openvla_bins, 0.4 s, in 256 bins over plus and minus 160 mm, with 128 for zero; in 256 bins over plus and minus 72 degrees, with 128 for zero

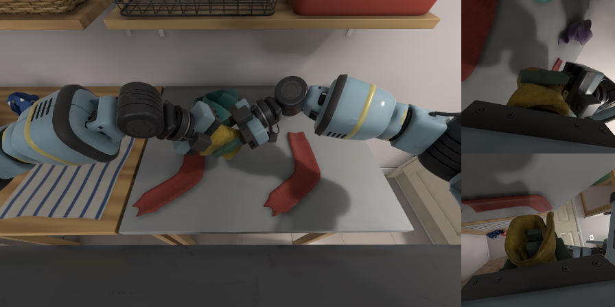R -40 -23 441, -85 50 16, 37 78 -51, 47. L -10 -31 449, 67 19 72, 65 -62 -44, 12. Base. Head 0 56. Camera 466, 0 -56 -83

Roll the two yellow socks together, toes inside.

128 128 128 128 128 128 110 125 127 124 128 128 128 29 128 128 128 128 128
